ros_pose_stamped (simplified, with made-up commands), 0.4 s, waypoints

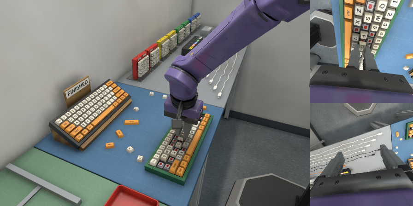R 354 -59 1145, 0 0 -100, 0 100 0, 94. L 400 408 875, 3 -17 -98, 99 12 1, 14. Camera 195 877 1320, 45 -69 -56, -84 -54 0
right_pose: {position: {x: 0.3540, y: -0.0586, z: 1.1454}, orientation: {x: 0.000, y: -1.000, z: -0.001, w: 0.000}}
right_gripper: {position: 0.0940}
left_pose: {position: {x: 0.4002, y: 0.4078, z: 0.8752}, orientation: {x: 0.660, y: 0.746, z: -0.055, w: 0.068}}
left_gripper: {position: 0.0142}

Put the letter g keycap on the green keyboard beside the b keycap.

right_pose: {position: {x: 0.3534, y: -0.0584, z: 1.1456}, orientation: {x: -0.001, y: -1.000, z: -0.001, w: 0.000}}
left_pose: {position: {x: 0.3989, y: 0.4086, z: 0.8702}, orientation: {x: 0.660, y: 0.747, z: -0.055, w: 0.067}}
left_gripper: {position: 0.0112}
